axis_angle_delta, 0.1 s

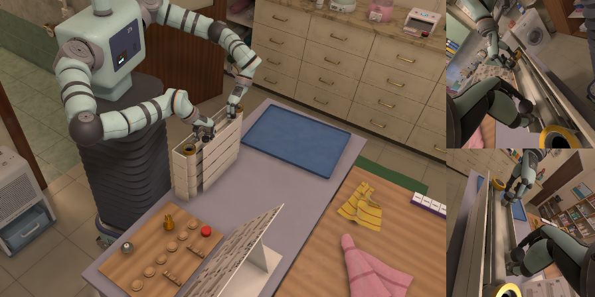R 450 -152 1097, -1 -2 -100, 84 54 -2, 21, tips 13 16 104, 13 64 106, 6 36 59. L 495 13 1099, 0 1 -100, 8 100 1, 21, tips 13 -16 105, 12 -64 106, 6 -36 59. Base. Camera 821 -1034 1968, -23 68 -69, 93 36 4

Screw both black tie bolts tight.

right position: 0.2 -0.1 0.1; rotation: 0.03 0.00 1.00 27.0; gripper: 2.2; thumb: 0.0 -0.1 0.0; index: 0.0 0.0 0.0; middle: 0.0 0.0 0.3
left position: 0.0 0.0 0.0; rotation: -0.02 0.00 1.00 27.0; gripper: 2.2; thumb: 0.0 0.0 0.0; index: 0.0 0.0 0.0; middle: -0.1 -0.1 0.2
base: 0.0 0.0 0.0
